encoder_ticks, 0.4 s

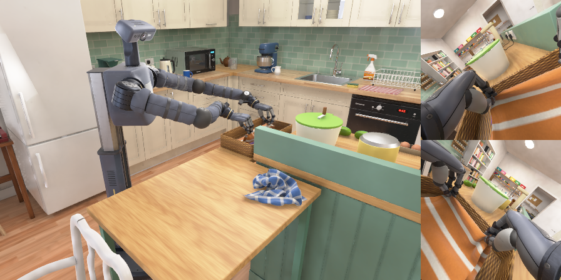R joints 70 -2 -92 75 8 -90 100, 636 75 106, 43 -8 -90, 86 -27 44, 0, tips 17 40 124, 22 53 127, 4 45 124, -12 47 122, -27 49 109. L joints 69 33 -74 48 127 -32 -59, 764 202 106, 31 -32 -90, -70 56 -44, 0, tips 11 -41 122, 21 -51 126, 5 -55 124, -13 -47 122, -28 -49 109. Torso joints 750. Base. Camera 428 -1376 679, -1 92 -40, 100 0 -2
2844,2024,998,2901,2141,1024,3189,0,17,40,124,22,53,127,4,45,124,-12,47,122,-27,49,109,2828,2422,1203,2591,3494,1685,1381,0,11,-41,122,21,-51,126,5,-55,124,-13,-47,122,-28,-49,109,750,0,0,2048

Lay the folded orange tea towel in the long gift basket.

2826,2033,993,2859,2126,1065,3196,0,19,68,111,19,31,117,4,40,121,-12,47,122,-27,50,109,2814,2356,1222,2506,3491,1699,1350,0,18,-62,112,19,-32,117,4,-52,122,-13,-47,121,-28,-49,109,750,0,0,2048
